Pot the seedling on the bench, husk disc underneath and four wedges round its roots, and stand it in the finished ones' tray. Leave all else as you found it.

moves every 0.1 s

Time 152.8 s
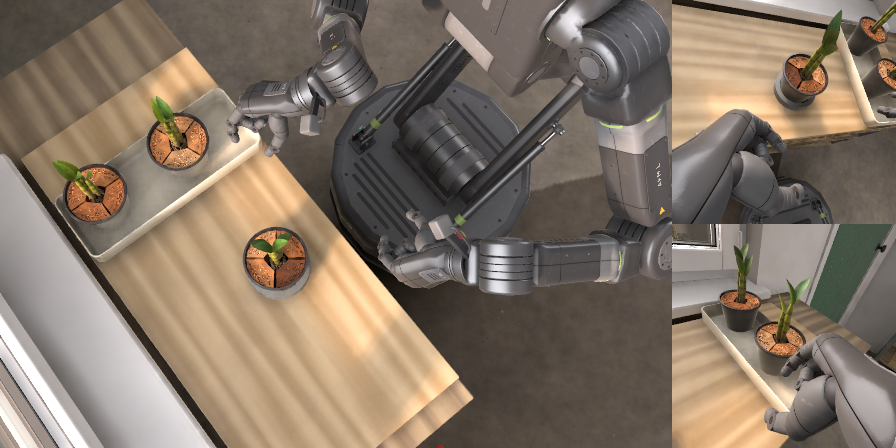C573 R463782369472590467407484534027t515518624i515576625m506543574r490541566l479539560e499791438 L522776329478561576569454556026t515482624i515424626m507457574r490459567l479461559e616775324

R500507521514489504500e499505519
R500507521515489505500
R500507521515490505500
R499507521514490505500
R499508521514489504500
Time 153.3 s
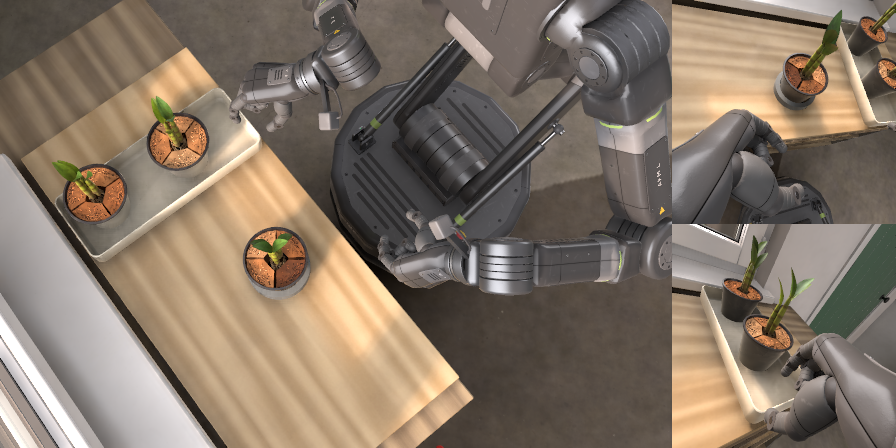C573 R463786381469594486405470509027t515518624i515576625m506543574r490541566l479539560e495792449 L522776329478561576569454556026t515482624i515424626m507457574r490459567l479461559e616775324

R499507521514490504500
R500506517512492504500
R500505513509493503500e499500515
R500503507e503501508
hold
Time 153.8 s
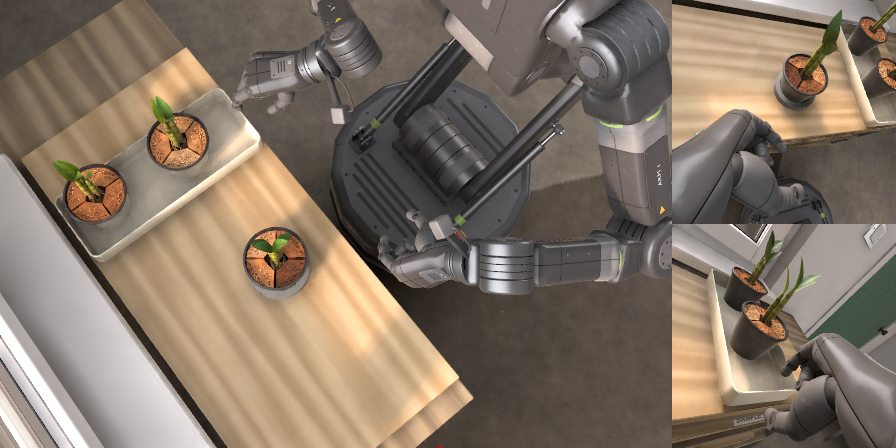C573 R464789388465594497406465493027t515518624i515576625m506543574r490541566l479539560e493792458 L522776329478561576569454556026t515482624i515424626m507457574r490459567l479461559e616775324

R499499500500500500500
hold
hold
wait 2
R498500500 L498500501
hold
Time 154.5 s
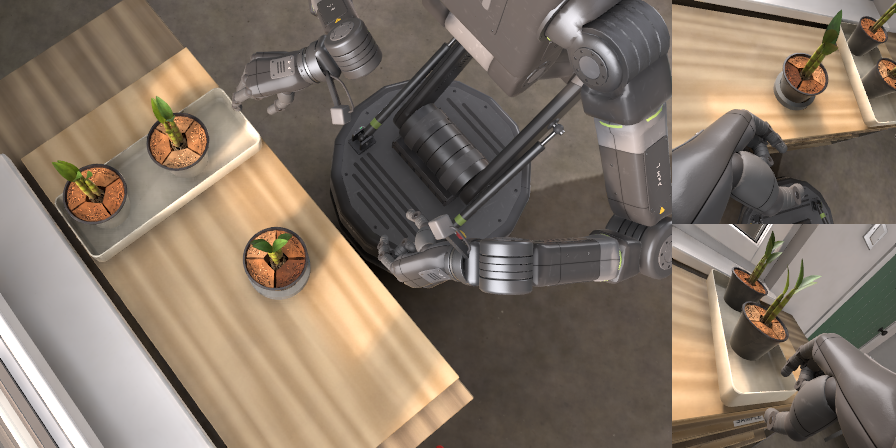C573 R463789388465594497407465493027t515518624i515576625m506543574r490541566l479539560e493792458 L522776330478561576569454556026t515482624i515424626m507457574r490459567l479461559e616775324

hold
L499499500
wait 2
Rt506503501i500505500m500500502
Rt531517498i501523498m499501517r500499508l500500502
Rt550539485i505546489m497533547r498512538l499501517
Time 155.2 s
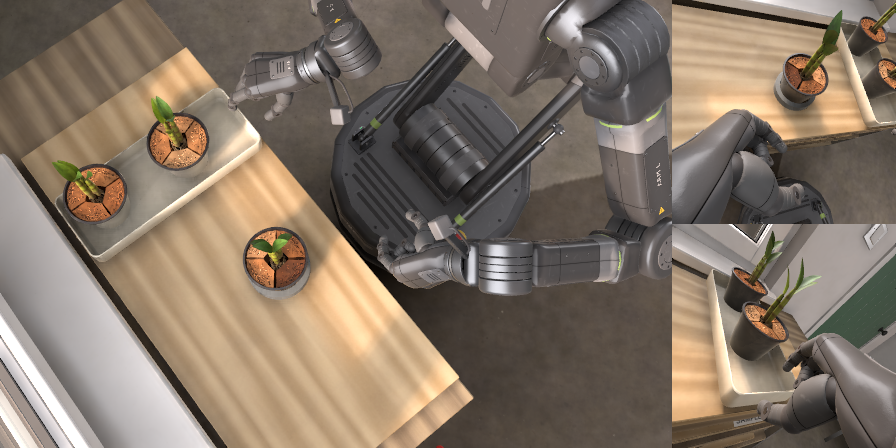C573 R463789388465594497407465493025t535527624i515591625m506543587r490539572l479539561e493792458 L522776329478561576569454556026t515482624i515424626m507457574r490459567l479461559e616775324

Rt546557468i508554477m497586540r494556553l491524541
Rt516564456i508538479m499604506r493599524l482568534
Rt489551463i507518486m501575479r495589492l480578506
Rt487526480i504507493m501522487r499538485l487550489
Rt492508495i503503497m501501499r500507494l496516490
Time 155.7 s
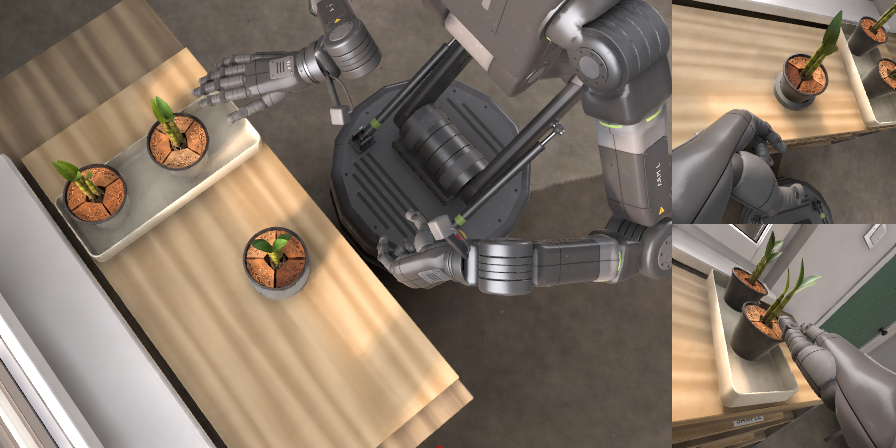C573 R463789388465594497407465493027t560601575i526640601m504647608r483636606l459615592e493792458 L522776329478561576569454556026t515482624i515424626m507457574r490459567l479461559e616775324

Rt497495507i502494506m500473517r501488508l499503498
Rt492488514i503485513m500419510r503443514l503480511
Rt483482516i502475518m501398469r506406484l514437505
Rt478484511i501479513m501427443r506421450l519424471
Rt482491504i500486507m501475452r503463442l513449452
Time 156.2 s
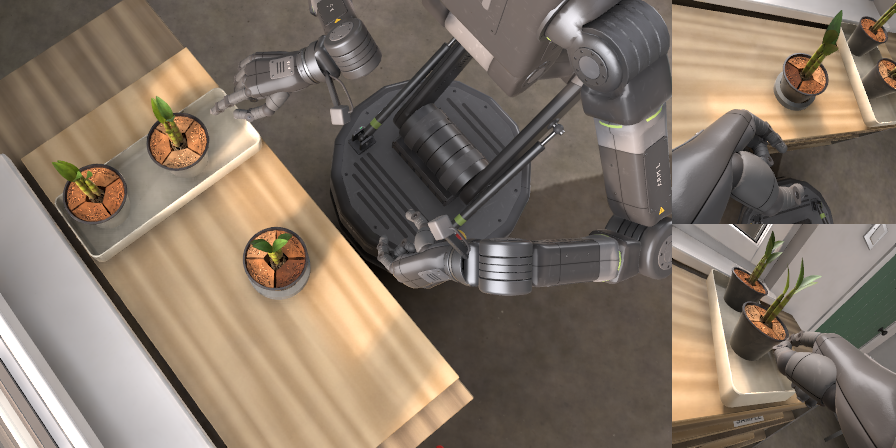C573 R463789388465594497407465493000t538583594i529615619m505539578r490538579l473540581e493792458 L522776329478561576569454556026t515482624i515424626m507457574r490459567l479461559e616775324

Rt491497499i500493503r501494467l507485463
Rt498498500m500500493r500500489l503500485
Rt500497501m500501495r500500496l501501495
R496505500l501500498e505502503
R491514500t500498501l500501499e513505508
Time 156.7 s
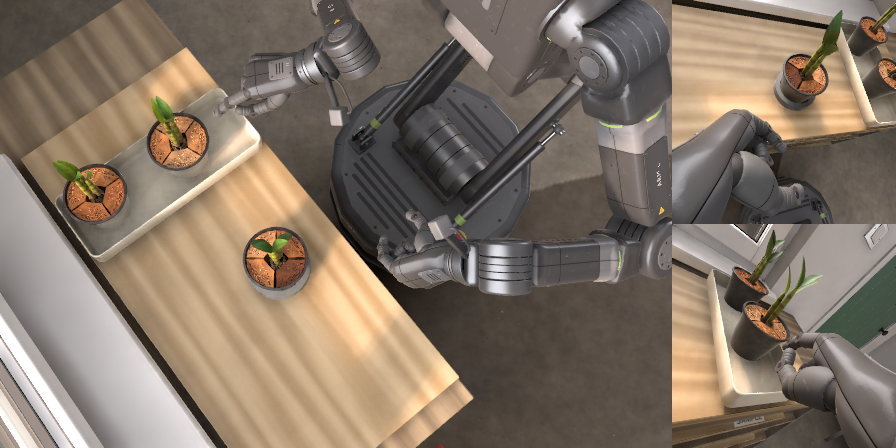C573 R462790387465594497407465493000t533579594i529610621m505540564r490537559l478537555e493793458 L522776329478561576569454556026t515482624i515424626m507457574r490459567l479461559e616775324

R488521500e513505512
R487523501
R487518499500500501500
R488511496
R488505493500500500500
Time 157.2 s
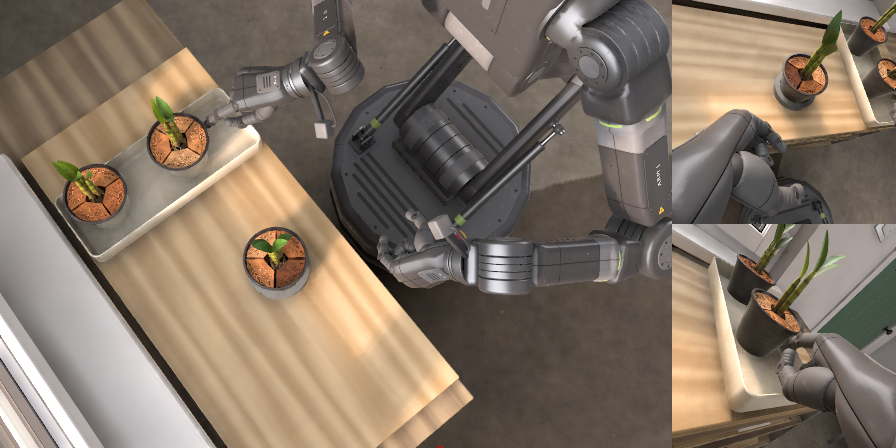C573 R456799386465594497407465493000t533578594i529610621m505540564r490537558l478538555e496794462 L522776329478561576569454556026t515482624i515424626m507457574r490459567l479461559e616775324

R488502491
R488499490
R489499491
R489499492e491497493
R489499492e487495494
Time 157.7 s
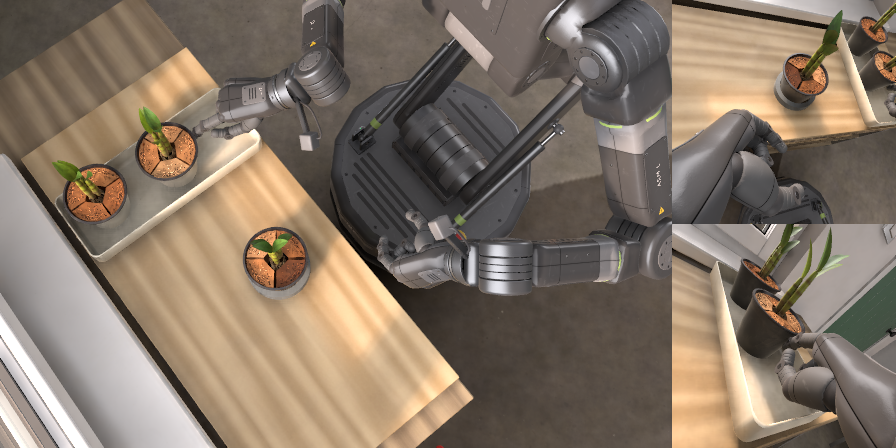C573 R451799381465594497407465493000t533578594i529610621m505540564r490537558l478538555e493793458 L522776329478561576569454556026t515482624i515424626m507457574r490459567l479461559e616775324

R491500494e489495495
hold
hold
hold
R508492506
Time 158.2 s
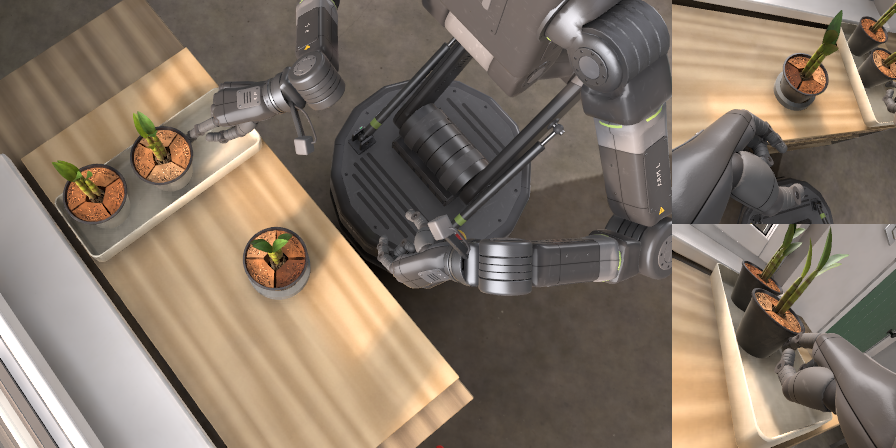C573 R449799380465594498407465493000t533578594i529610621m505540564r490537558l478538555e491792457 L522776329478561576569454556026t515482624i515424626m507457574r490459567l479461559e616775324

R515484510
R520476506496500499500
R520474497492500499500
R516480486488500498500
R511489477485499497500
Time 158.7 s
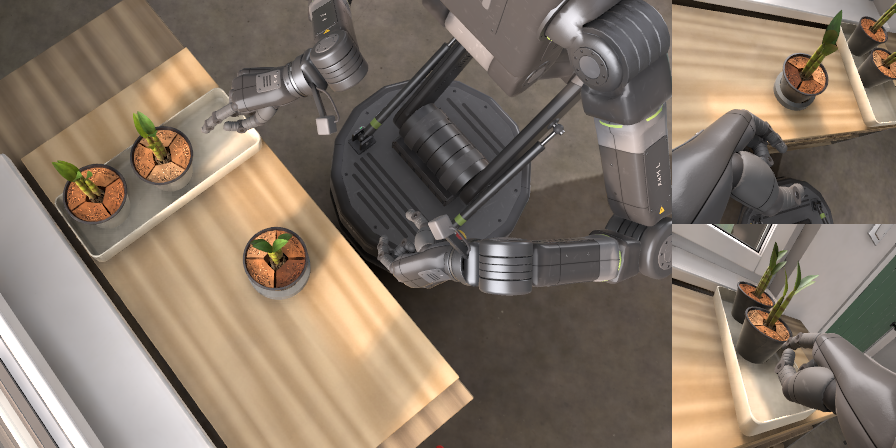C573 R459788378467593485406466497000t533578594i529610621m505540564r490537558l478538555e494793454 L522776329478561576569454556026t515482624i515424626m507457574r490459567l479461559e616775324

R509493469483499496500e509501486
R510491464482498495500e508500481
R511487459482498494500e510499476
R512486457483497494500e511498473
R514486455483497493500e509496473
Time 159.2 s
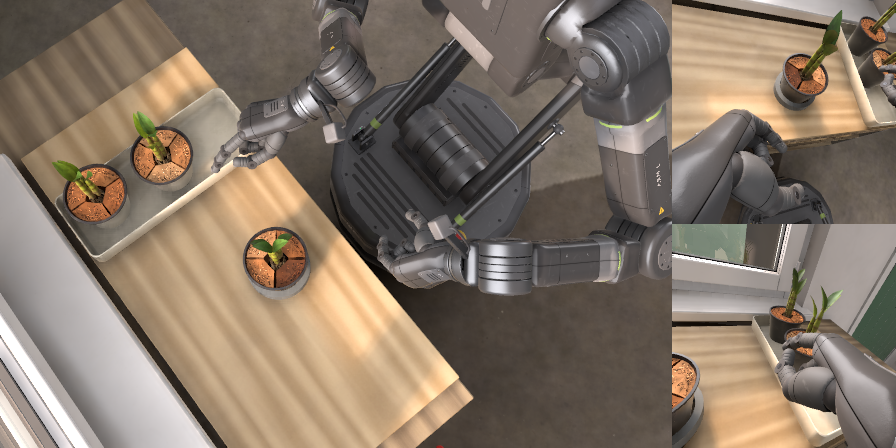C573 R465783356477587456403475503000t533578594i529610621m505540564r490537558l478538555e500792443 L522776329478561576569454556026t515482624i515424626m507457574r490459567l479461559e616775324

R515489456483496493500e495492477
R515491458484496492500e484489482
R514493462486496492500e482489484
R512494470489497494500e484490487
R509496479492498496500e486492492
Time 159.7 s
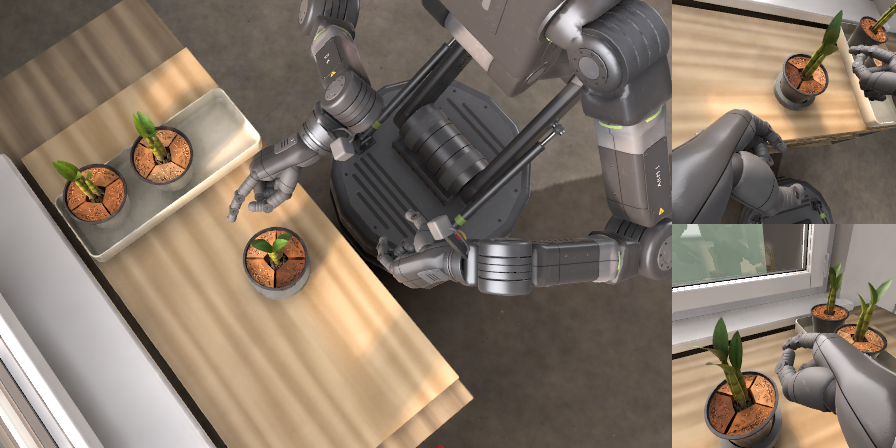C573 R473778335490576435401488502000t533578594i529610621m505540564r490537558l478538555e494788434 L522776329478561576569454556026t515482624i515424626m507457574r490459567l479461559e616775324

R504498490495498497500e491495497
R501499498498499499500
hold
hold
hold
Rt500497503i500501500
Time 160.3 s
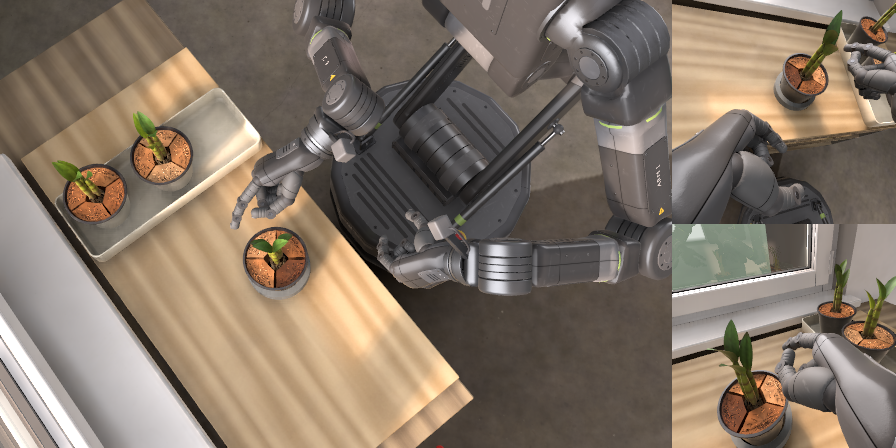C573 R474778334491574433401489501000t533578594i529610621m505540564r490537558l478538555e492787433 L522776329478561576569454556026t515482624i515424626m507457574r490459567l479461559e616775324

Rt500481519i498506497m500502514r500499503l500499501
Rt496440532i495513491m499521540r499506532l501497514
Rt486406518i493516488m499560549r496541555l498516543
Rt484411495i494513489m499579529r497581544l493560545
Rt487441481m500563505r499581515l491585515
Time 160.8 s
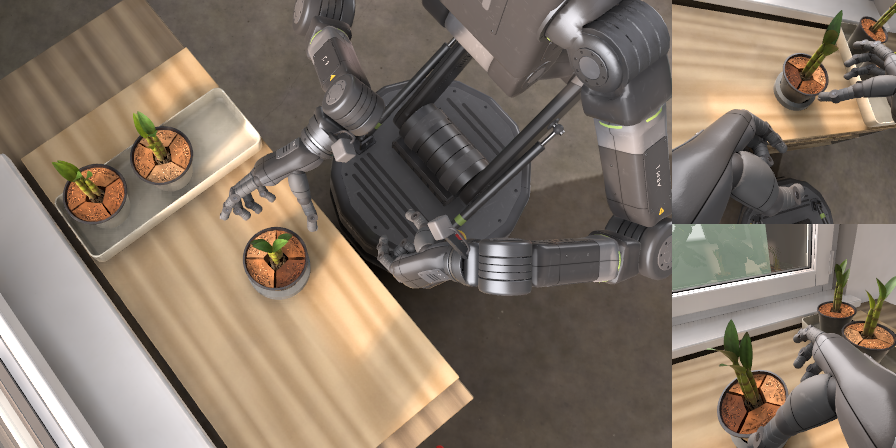C573 R474778334491574433401489501096t519479619i521628608m504607616r486594617l474574606e492787433 L522776329478561576569454556026t515482624i515424626m507457574r490459567l479461559e616775324

Rt495474485m500532494l495566489
Rt497492493i500501499m500515494r501518493l499529483
Rt499497497r500510494l500509490
Rl499506493
Rt500500498
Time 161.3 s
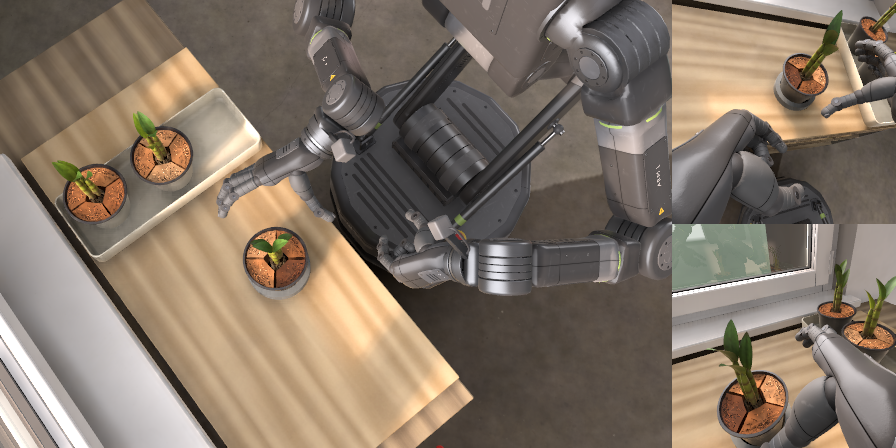C573 R474778334491574433401489501096t516463607i521629607m504630608r488630605l469624584e492787433 L522776329478561576569454556026t515482624i515424626m507457574r490459567l479461559e616775324

R499501499t499503502i500497503m500497503r500496504l501499502
R499509492t499505504i500495504m500495504l501496505
R499516485i500496504m500495504r500495504l501496505e494495495
R499521481t500502502i500501500m499500500e490493492
R498521480t500502501i501500500m499500500e493493490
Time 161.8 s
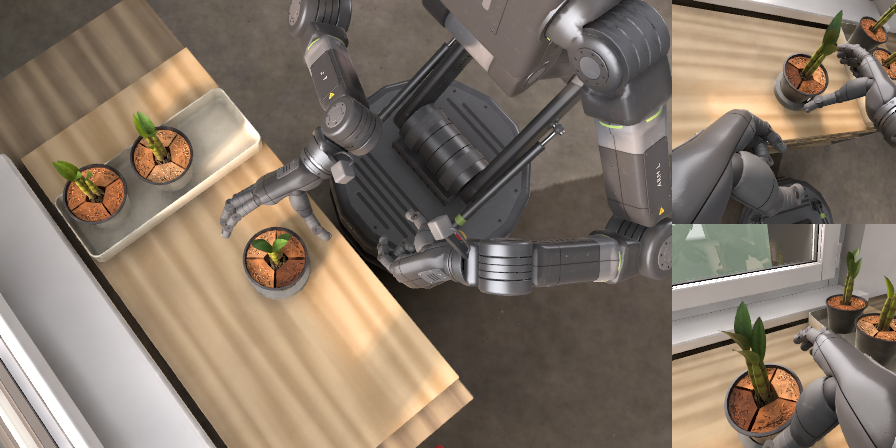C573 R474786327491574433401489501096t515468611i521626610m504626612r488625609l470621589e490785431 L522776329478561576569454556026t515482624i515424626m507457574r490459567l479461559e616775324

R499517480t500500501i500498502m500499501e495492488
R500511481t500500499i500498501m500499500e491489487
R500507484t500503502i500497502m500498501e488487487
R500505487t500501500i500499500m501500500e489488488
R499502493t500503502i500498501m500499500e494492492
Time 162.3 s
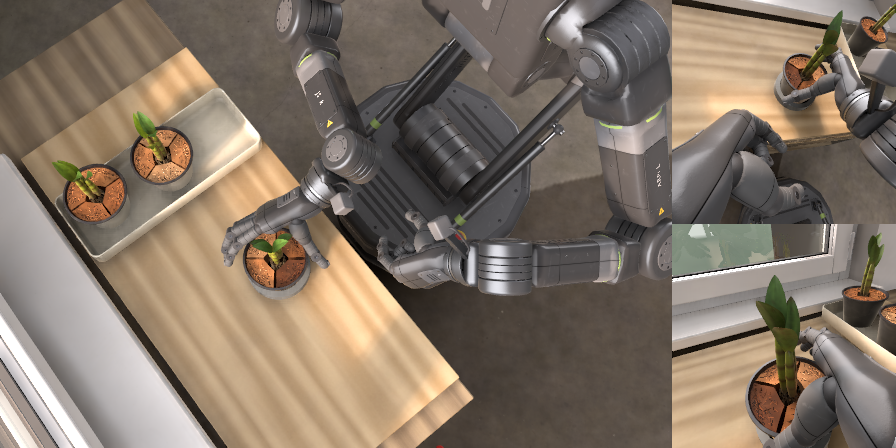C573 R474791318491574433401489501096t515470612i521623612m504624613r488625609l471620589e485780425 L522776329478561576569454556026t515482624i515424626m507457574r490459567l479461559e616775324

Rt500505503i500497502m500499501
hold
R500499501t500504502
Rt500495497i500503499m500501500l501499501
Rt500498500i500498503m500496504r500495504l501495505
Rt500494497i500497503
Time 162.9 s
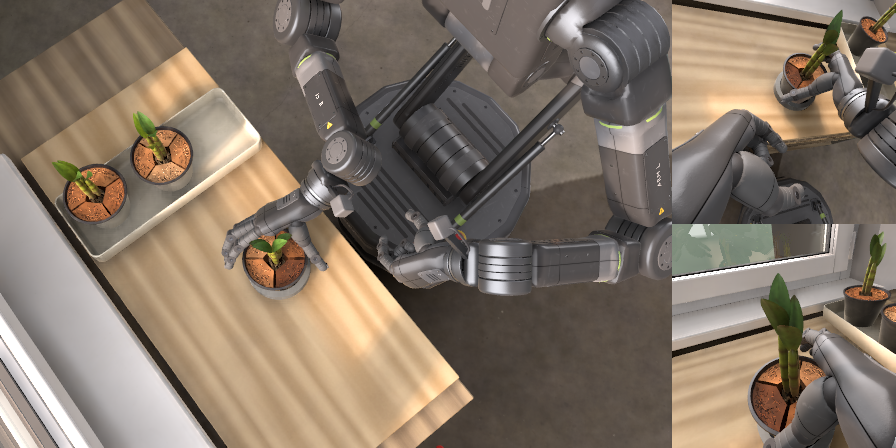C573 R474791318491574433401489501096t515472613i521622614m504623614r488624610l471619591e485779424 L522776329478561576569454556026t515482624i515424626m507457574r490459567l479461559e616775324

Ri500494504m500495504r500495504l501495505
Ri500493504m500494503r500495504l500495504
Rt500499499i500494504m500494504r500495503l500495504
Ri500495503m500495503r500494504l500495504
Ri500495503m500496503r500495503l500495504
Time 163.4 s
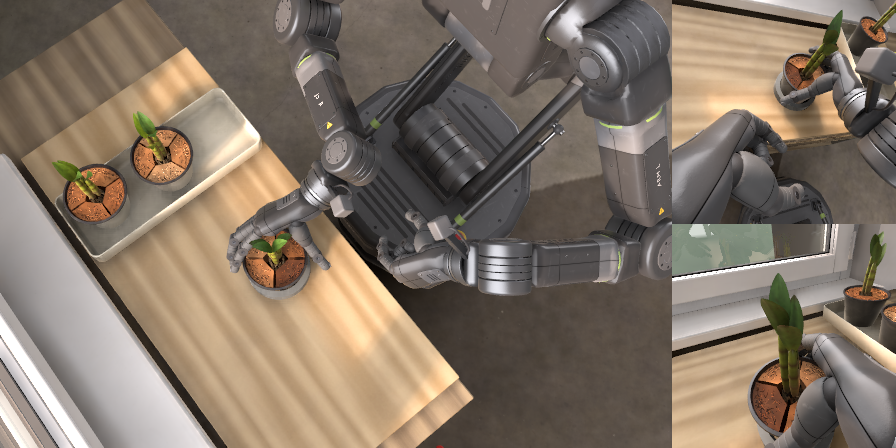C573 R474791318491574433401489501096t515468611i521613620m504614621r488615617l472611598e485779424 L522776329478561576569454556026t515482624i515424626m507457574r490459567l479461559e616775324

Ri500495503m500495503r500495503
Ri500495503m500495503r500495503l500494504
Ri500494503m500495503r500495503l500494504
Ri500494502m500495502r500495502
Ri500499500m500494501r500494501l501497502
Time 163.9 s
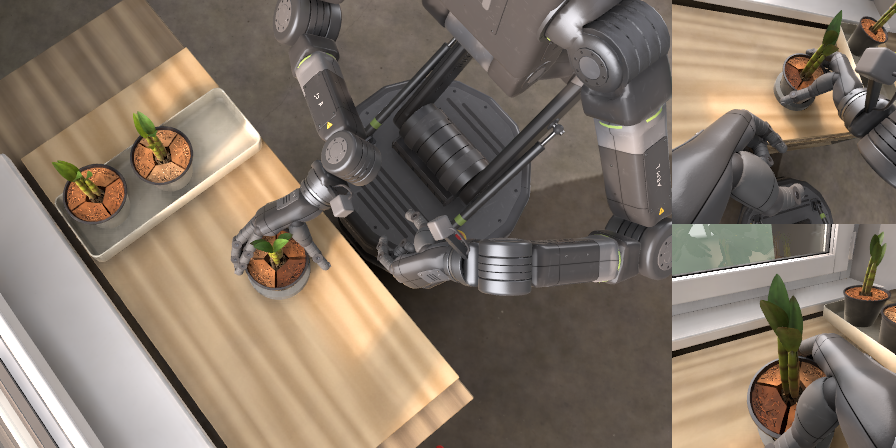C573 R474791318491574433401489501096t515468611i521605624m504607625r488607622l472602604e485779424 L522776329478561576569454556026t515482624i515424626m507457574r490459567l479461559e616775324

Rm500495500r500495500l501497501
Ri500503499m500496500r500496500l500496502
Rm500496500r500496500l500495502
Rm500495500r500495500l500499501
Rm500495500
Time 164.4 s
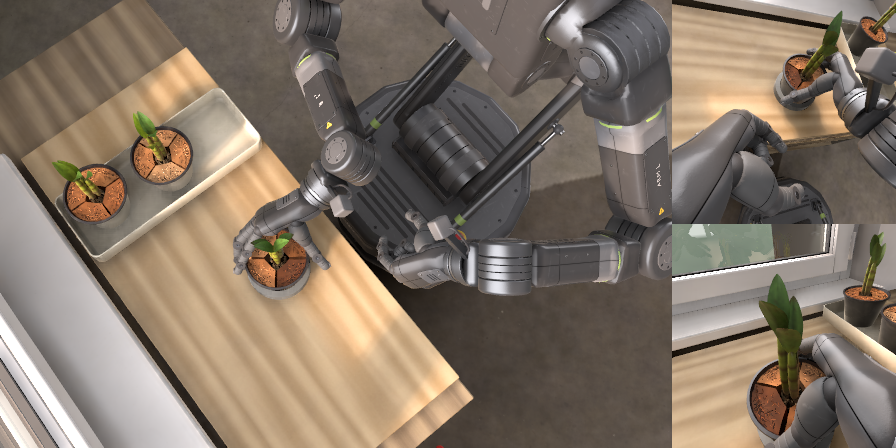C573 R473791318491574433401489501096t515468611i521608623m504599625r488599622l473594607e485779424 L522776329478561576569454556026t515482624i515424626m507457574r490459567l479461559e616775324

Rt500501500i500499500m500501500r500499500l499504498
Rt500504502i500497501m500499500
Rt500509505i500494502m500498500
Rt500513507i500491502m500495500l500502499
Ri500493502m500495500r500497500l500507496
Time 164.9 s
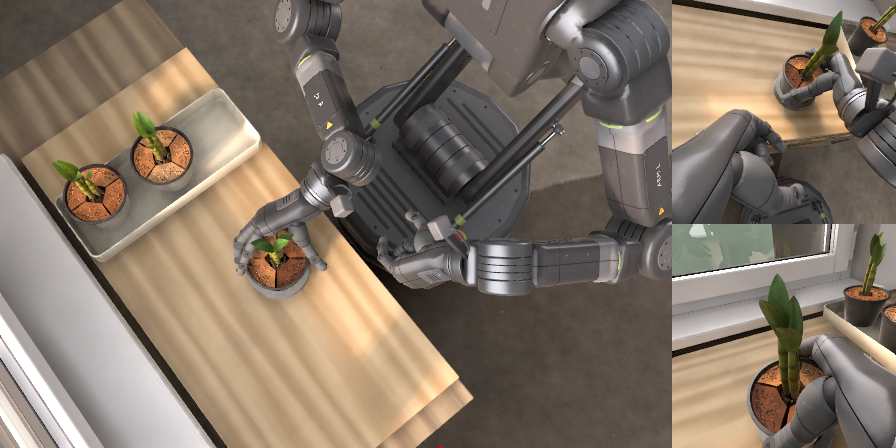C573 R474791318491574433401489501096t515473614i521603625m504599625r488599622l472598605e485779424 L522776329478561576569454556026t515482624i515424626m507457574r490459567l479461559e616775324

Rt500509505i499493502m500493500l500507496
Rm500492500r500496501
Ri499493502m500492500r500495501l500503498
Ri499493502
Rr500497500
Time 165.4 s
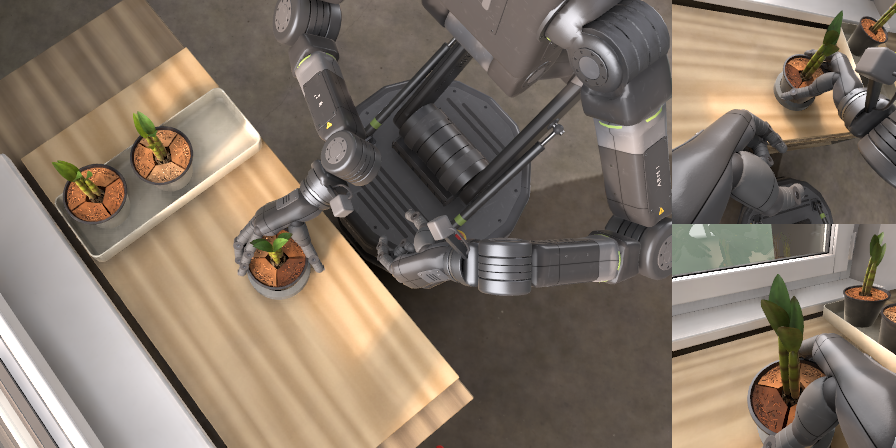C573 R473791318491574433401489501096t515477617i521600626m504596625r488596622l472606601e485779424 L522776329478561576569454556026t515482624i515424626m507457574r490459567l479461559e616775324

R500497501
R500486501e488490495
R500474501r500497500e484485491
R499469502t501509504i500497501m500497500r500499500e488487491
R498471506500501501500t501507502i500498500r500499500e498496494
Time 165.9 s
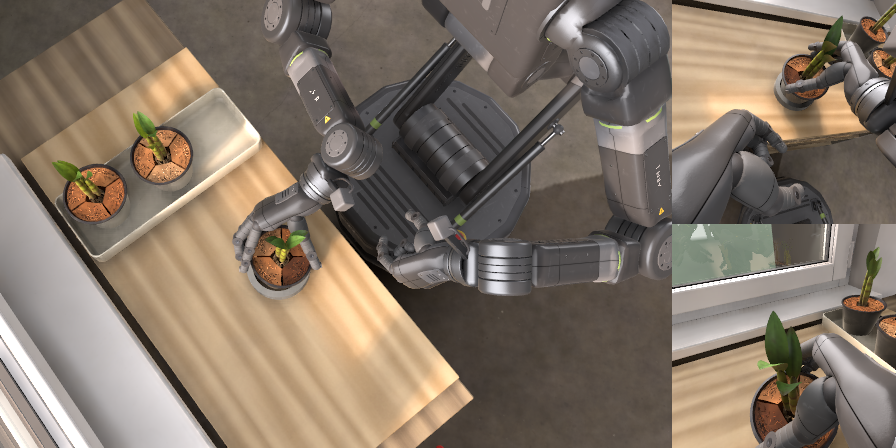C573 R473783318491574433401489501095t515483619i520595627m504591625r488593622l472607600e480775422 L522776329478561576569454556026t515482624i515424626m507457574r490459567l479461559e616775324

R494477518501503505500t500506502e498502504
R490484533501505508500t500503501i500499500m500499500r500499500e493505516
R488490546500506508500t500503501i500501500m500498500r500499500e489508528
R489494554500507506500t500488496i501510497m500495500r500496500l500497503e488510534
R493498539t500489497i501510497m500495500
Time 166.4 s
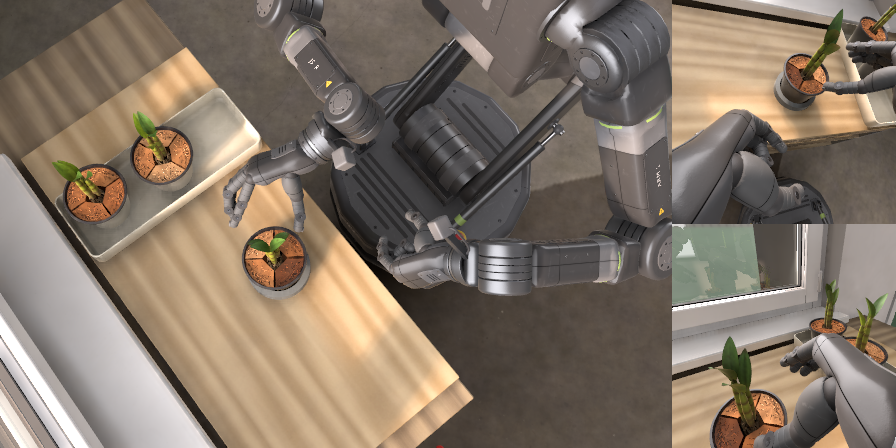C573 R469775336478573435403479510088t516488621i520592628m504589625r488591622l472606601e476778432 L522776329478561576569454556026t515482624i515424626m507457574r490459567l479461559e616775324

Rt500492497m500495500r500496500
Rt500499499i500505498m500495500r500496500
R500500500t500501501m500495500r500496500l500499501
Ri500505498m500495500r500496500
R499499502t499500500i500509498m500495500r500495500
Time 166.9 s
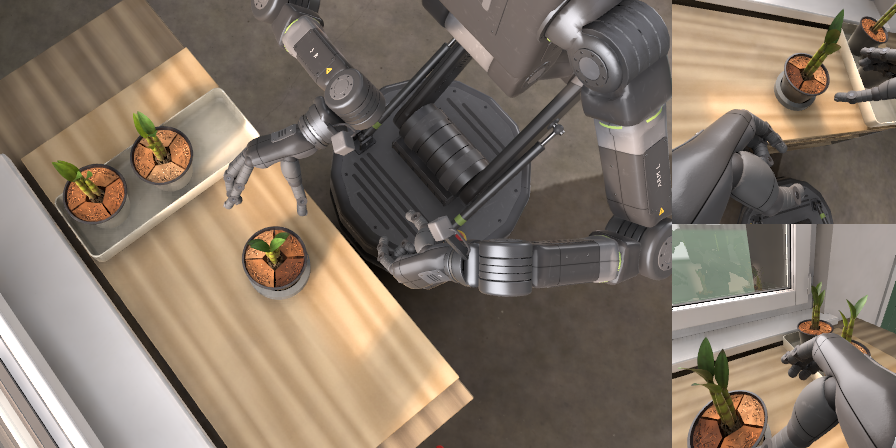C573 R468775340476573435403478511092t515480619i521595627m504581625r488585622l472603603e476779435 L522776329478560576569454556026t515482624i515424626m507457574r490459567l479461559e616775324

Rt500502501m500495500r500495500l500498501
Rt500507504m500495500r500495500l500497502
Rm500495500r500495500
Rt500506503m500495500r500495500l500499500
Rt500505502m500495500r500494500l500496502
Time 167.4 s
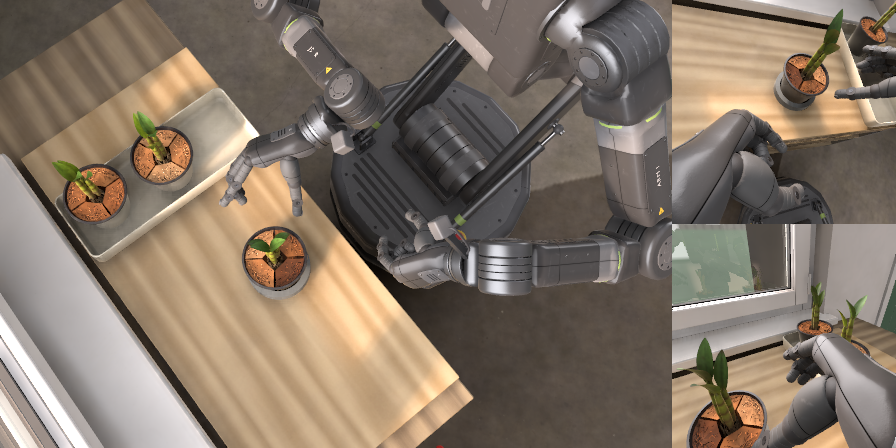C573 R468775340476573435403478511085t515487623i521602626m504573625r488577622l472599605e476778435 L522776329478561576569454556026t515482624i515424626m507457574r490459567l479461559e616775324

Rt500505502m500495500r500494500l500495502
Rt500509501m500495500r500494499l500495502
Rt500504501m500495500r500494500
Rt500504500m500495500r500494500l500495502
Rt500503500m500495500r500495500l500491501
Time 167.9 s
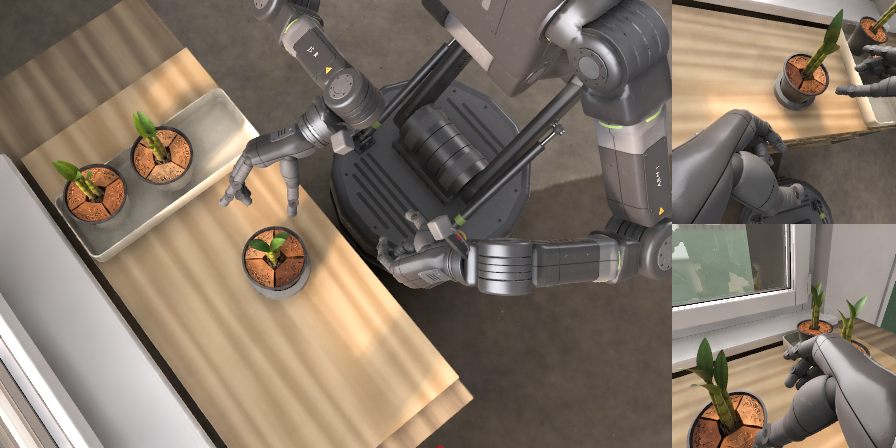C573 R468775340476573435403478511073t515495625i521602625m504565625r488567622l472592608e476778435 L522776329478561576569454556026t515482624i515424626m507457574r490459567l479461559e616775324

Rm500495500r500494500l500493501
Rt500503500m500494500r500495500l500496500
Rt500503500m500494500r500495500l500496500
Rm500494500r500494500
Rt500503500m500494500r500495500l500496500
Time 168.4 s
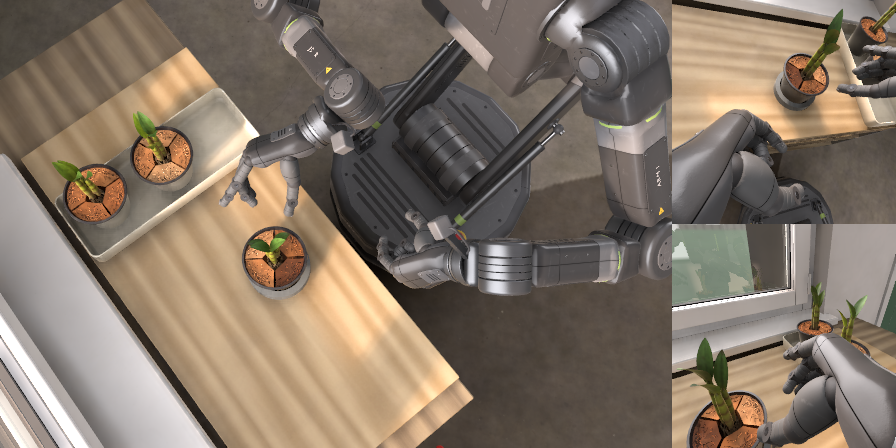C573 R468775340476573435403478511063t515501625i521602625m504556626r488559622l473581609e476778435 L522776329478561576569454556026t515482624i515424626m507457574r490459567l479461559e616775324

Rm500495500r500494500l500496500
Rt500503499r500494500l500496500
Rt500503499l500496500
Rt500504500l500496500
Rt500508500l500496500
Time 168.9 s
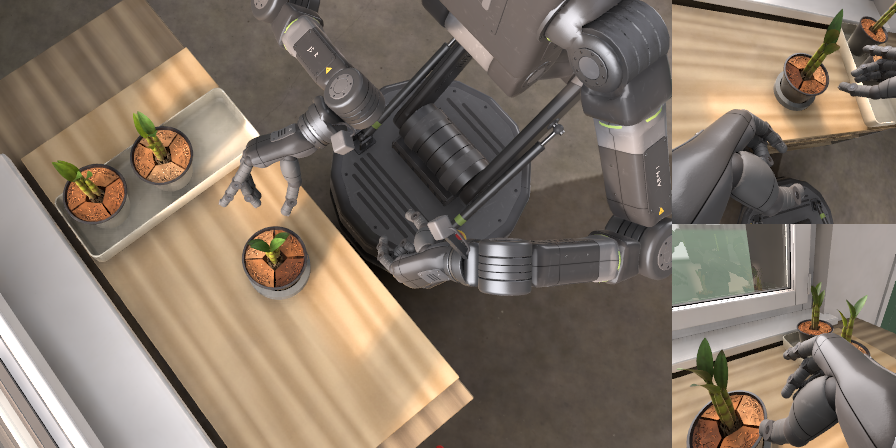C573 R468775340476573435403478511056t515506624i521602625m504551626r488551622l472575609e476778435 L522776329478561576569454556026t515482624i515424626m507457574r490459567l479461559e616775324

Rt500508500l500496500
Rt500508500l500495500
Rt500508500l500495500
Rt500507500l500495500
Rt499507500l500494500
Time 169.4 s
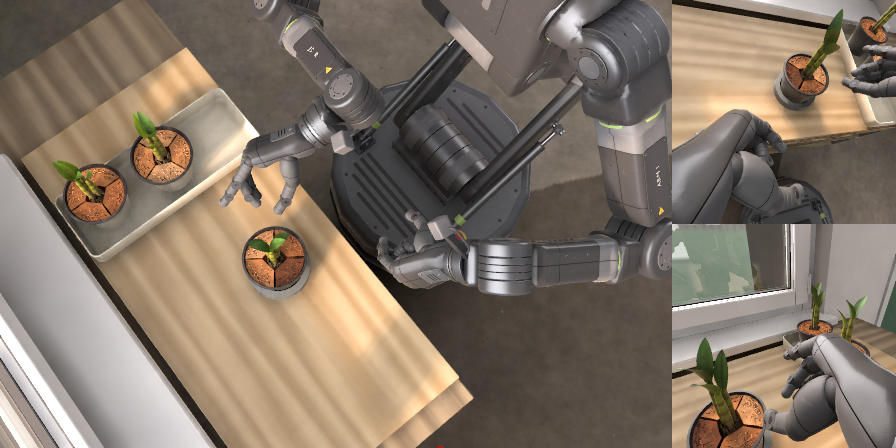C573 R468775340476573435403478511044t516518624i521602625m504551626r488551622l472568609e476778435 L522776329478561576569454556026t515482624i515424626m507457574r490459567l479461559e616775324

Rt499506500l500494500
Rt500506500l500494500
Rt500506500l500494500
Rt500505500l500494500
Rt500505500l500494500
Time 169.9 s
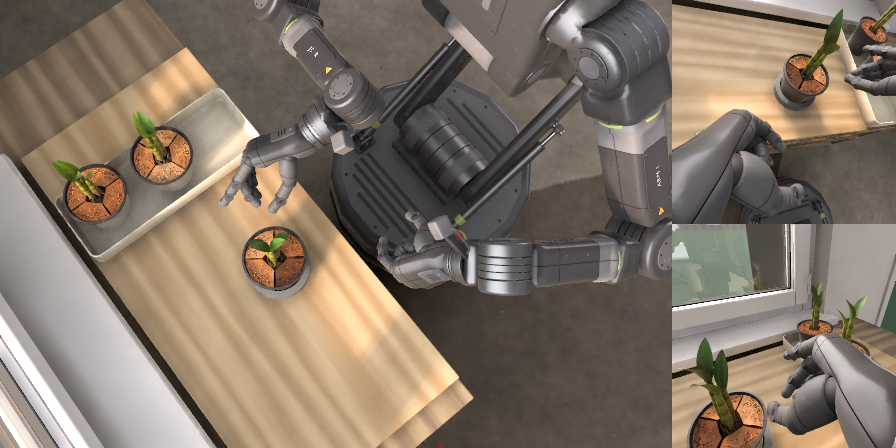C573 R468775340476573435403478511035t515527624i521602625m504551626r488551622l472558610e476778435 L522776329478561576569454556026t515482624i515424626m507457574r490459567l479461559e616775324

Rt500505500l500495500
Rt500505500
Rt500505500
Rt500505500
Rt500504500
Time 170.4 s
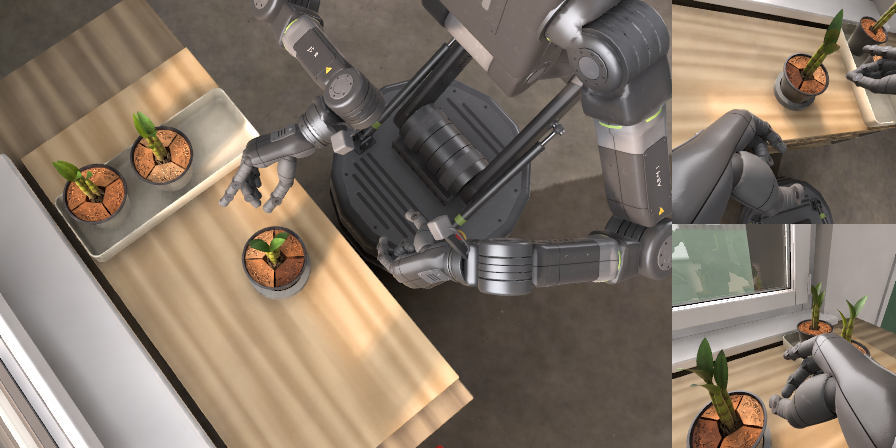C573 R468775340476573435403478511027t515534624i521602625m504551626r488551622l472553610e476778435 L522776329478561576569454556026t515482624i515424626m507457574r490459567l479461559e616775324

Rt500504500
Rt500504500
Rt500504500
Rt500504500
Rm500499500r499505500l500504500
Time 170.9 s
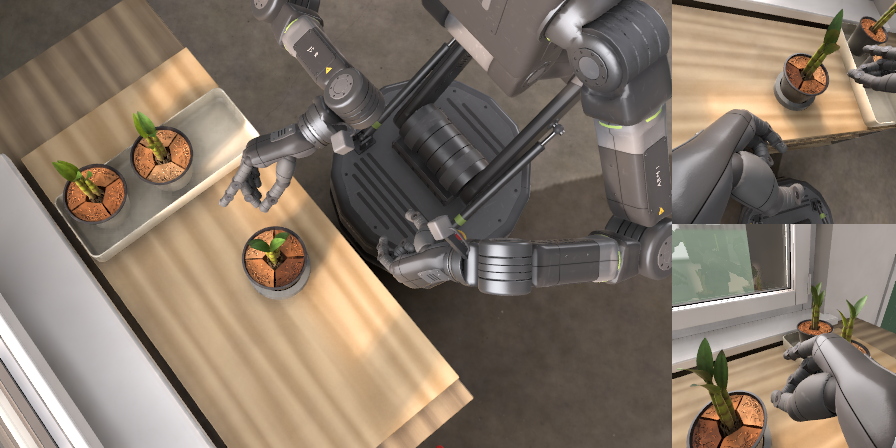C573 R468775340476573435403478511021t515540625i521602625m504551626r488551622l472553610e476778435 L522776329478561576569454556026t515482624i515424626m507457574r490459567l479461559e616775324

Rt500507498i500497501m500497499r500520500l500520500
Rt500502500i500499500m500500499r500506500l499508500
Ri500498500r500494500l501493499
Rr500494499l501492499
Rr500494499l501493499
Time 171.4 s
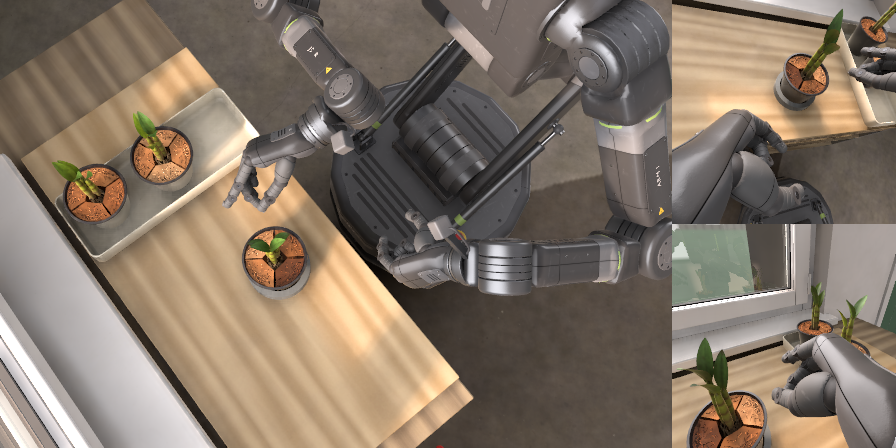C573 R468775340476573435403478511015t515543625i520596627m504551625r487555622l472557609e476778435 L522776329478561576569454556026t515482624i515424626m507457574r490459567l479461559e616775324

Rm500499500r500496500l500496500
hold
Rt500502499i501507498r500511501l499509501
Rt500508496i500503499m500498499r500520500l501521500
Rt501514494i500499500m501496498
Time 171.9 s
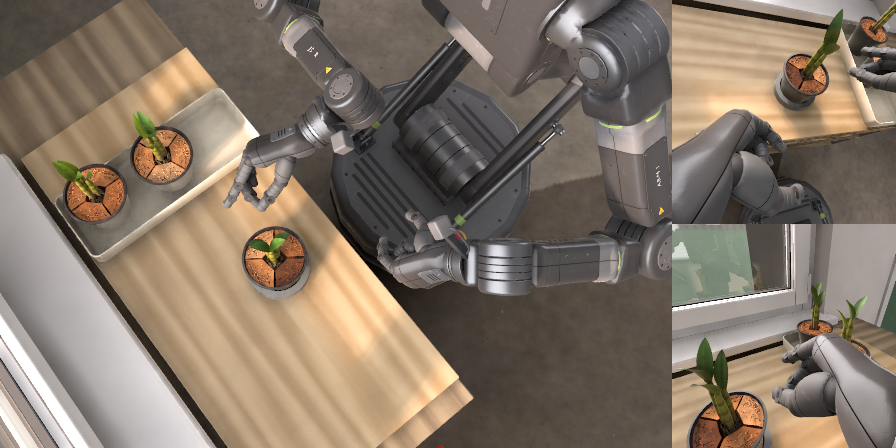C573 R468775340476573435403478511013t516545624i521596627m504551625r487563622l471563610e476778435 L522776329478561576569454556026t515482624i515424626m507457574r490459567l479461559e616775324

Rt501514494i500497501
Rt500509496i500501500
Rt498495502i500507498m499500500
Rt498490504i500508498m499502501
hold
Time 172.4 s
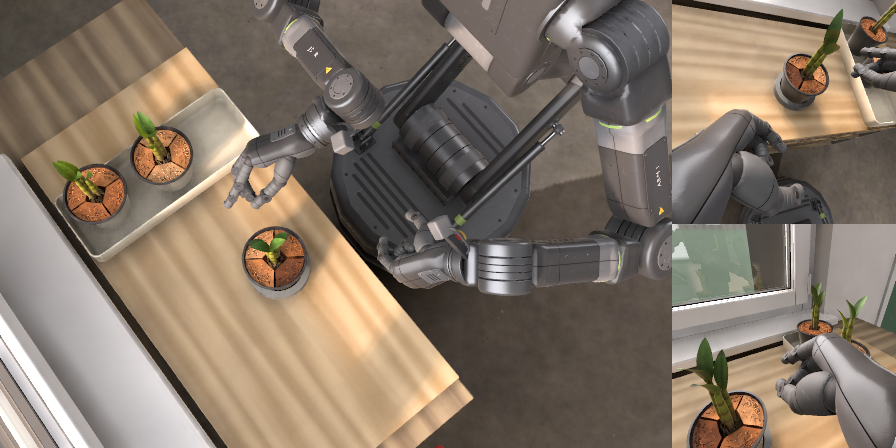C573 R468775340476573435403478511005t517552621i520596627m504549624r487572622l473574609e476778435 L522776329478561576569454556026t515482624i515424626m507457574r490459567l479461559e616775324

hold
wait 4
Rt500505498i500496501m501499499
Rt500511495i500493502m501497498
Rt500505498i500497501m500498499
Rt498494502i500504499m500501500
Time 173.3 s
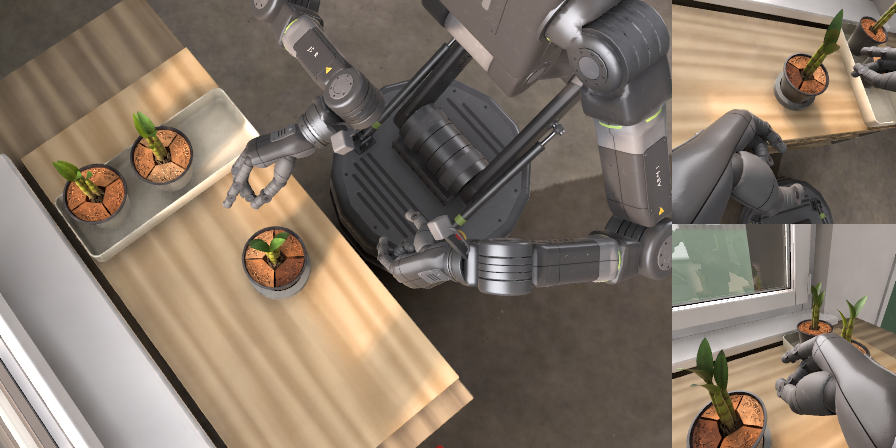C573 R468775340476573435403478511003t517555620i521596627m504549624r487572622l473574609e476778435 L522776329478561576569454556026t515482624i515424626m507457574r490459567l479461559e616775324

Rt498492503m500501501
Rt499498501i500501500m500499500
Rt499496502i500501500m500501501
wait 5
Rt498494502i500503499m499506502r500503500l499503500
Rt497473505i500511496m498533504r500522499l498519497
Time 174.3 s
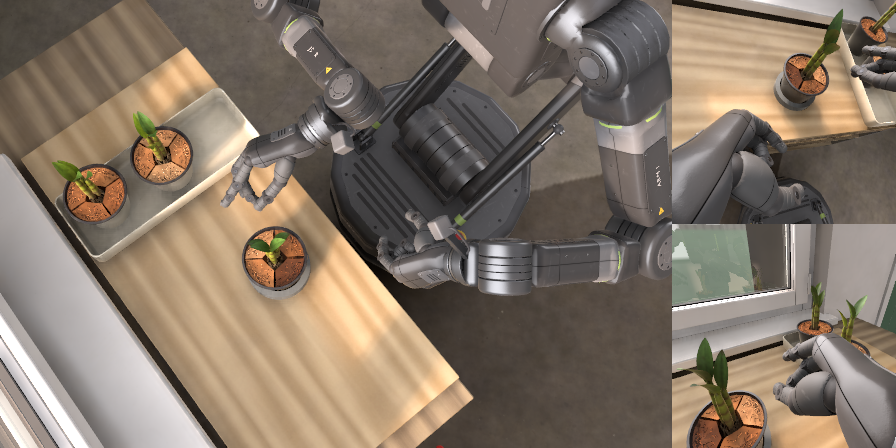C573 R468775340476573435403478511012t517548623i521600626m504550625r487573622l473575609e476778435 L522776329478561576569454556026t515482624i515424626m507457574r490459567l479461559e616775324

Rt499439498i500522488m499563495r500542492l497541484
Rt499426484i500526483m501567484r501550483l497540479
Rt500449483i500519485l499525483
Rt498472485m501519489r500517490l501509492
Rt500490492m500508494r500506496l500506493
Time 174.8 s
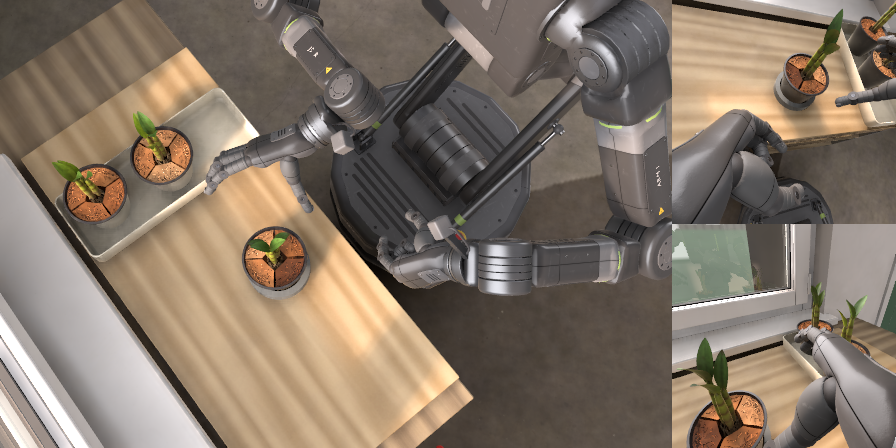C573 R468775340476573435403478511096t514469611i521628608m504625612r488628606l470621589e476778435 L522776329478561576569454556026t515482624i515424626m507457574r490459567l479461559e616775324

Rt501495495m500505496
hold
R503501499500499499500
R512506494499496495500
R518513489499493492500
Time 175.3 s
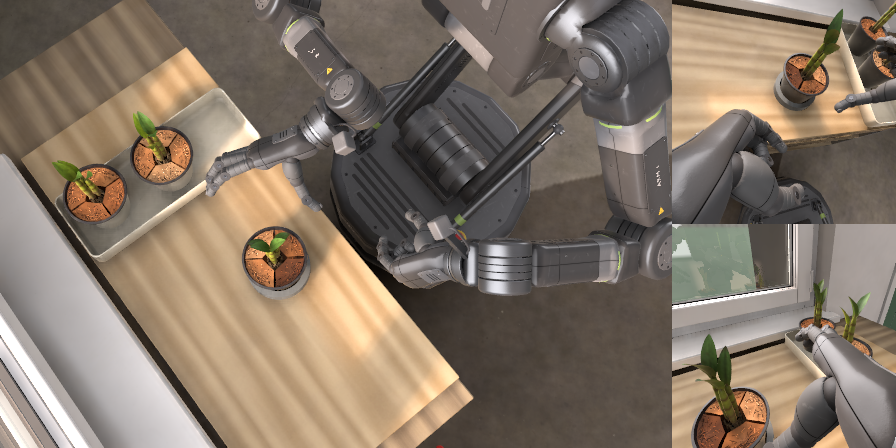C573 R470776339480573435402481508096t516464606i521629607m504630608r488630605l470623586e477779434 L522776329478561576569454556026t515482624i515424626m507457574r490459567l479461559e616775324

R518518484499493492500
R513522481500495494500
R507524479e508501491
R502523478500499499500e506499489
R499518479e506498488
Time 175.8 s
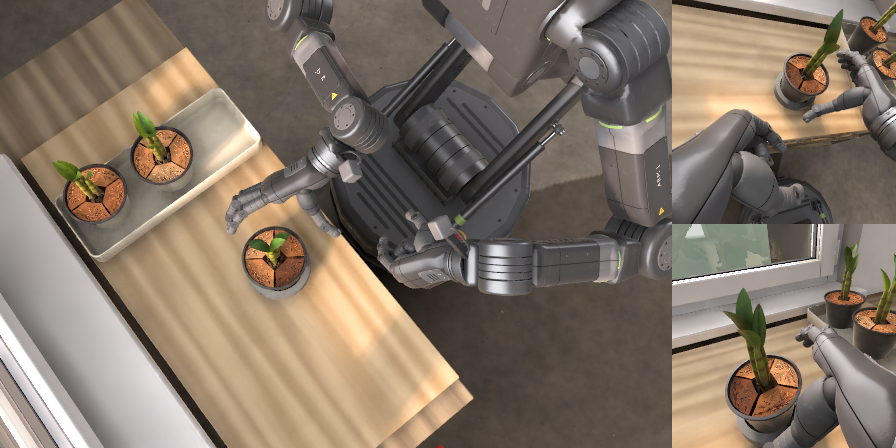C573 R477787328491574433401489501096t516464606i521629607m504630608r488630605l470623586e481781431 L522776329478561576569454556026t515482624i515424626m507457574r490459567l479461559e616775324

R499513480e506497487
R500508483
R500504487
R499501494
R499499499
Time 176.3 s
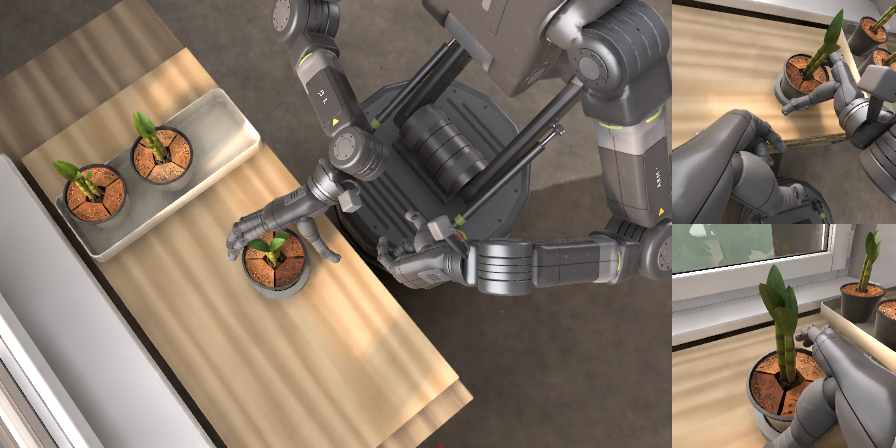C573 R476792320491574433401489501096t516464606i521629607m504630608r488630605l470623586e484779426 L522776329478561576569454556026t515482624i515424626m507457574r490459567l479461559e616775324

hold
hold
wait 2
Rt500504504i500496504m500496504r500496504l502495505
Rt500504505i500495505m500495505l502495506
Ri500495504m500495504r500495504l501495506
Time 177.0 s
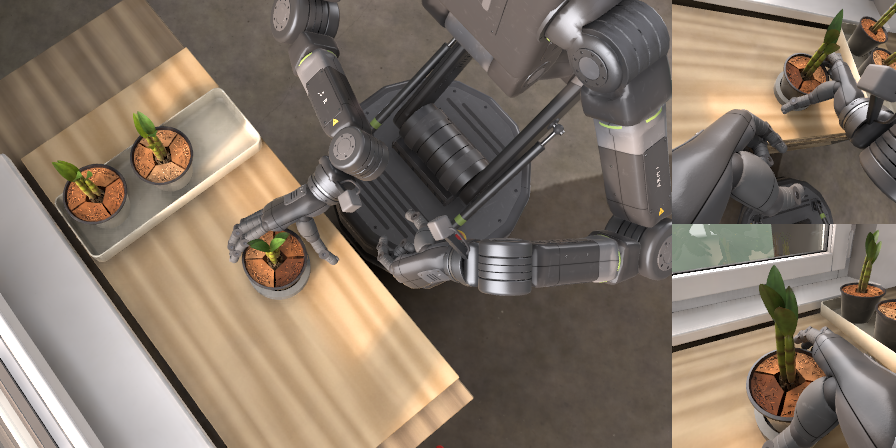C573 R476792320491574433401489501096t515467610i521625611m504626612r488627608l472618592e484779426 L522776329478561576569454556026t515482624i515424626m507457574r490459567l479461559e616775324

Rt500503503i500493505m500494504r500495504l500495505
Rt500503502i501494504m500495504r500495504l500495505
Rt500504502i501495504m500495504r500495504l500495504
Rt500504502i500496503m500495503r500495504l500495504
Ri500495503m500495503r500495504l500494504
